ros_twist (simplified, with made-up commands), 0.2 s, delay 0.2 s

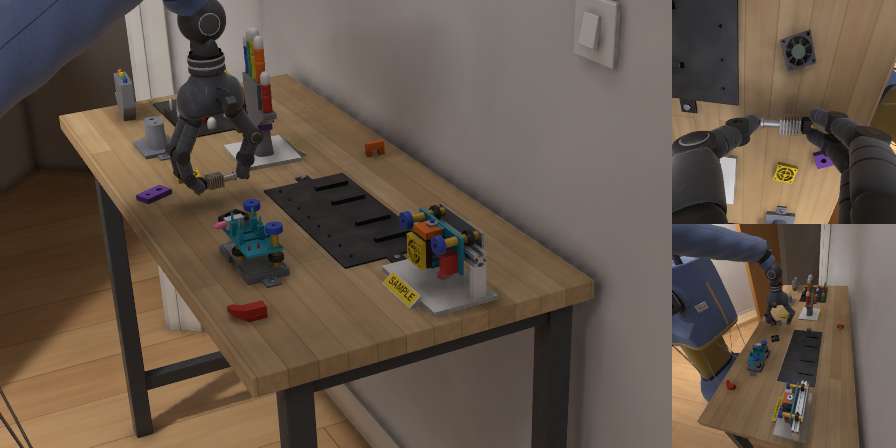R 588 77 49, 0 0 -100, -96 -28 0, 64, tips 0 -44 176, 15 42 178, -15 43 178. Base. Camera 450 -1667 759, 17 89 -42, 98 -21 -5

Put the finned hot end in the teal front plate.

twist: {linear: {x: 0.011, y: -0.137, z: 0.136}, angular: {x: 0.01, y: -0.01, z: -0.05}}
gripper: {position: 0.049}
thumb: {thumb_x: 0.000, thumb_y: 0.000, thumb_z: 0.000}
index: {index_x: 0.000, index_y: 0.000, index_z: 0.000}
middle: {middle_x: 0.000, middle_y: 0.000, middle_z: 0.000}
cmd_vel: {linear: {x: 0.000, y: 0.000}, angular: {z: 0.00}}
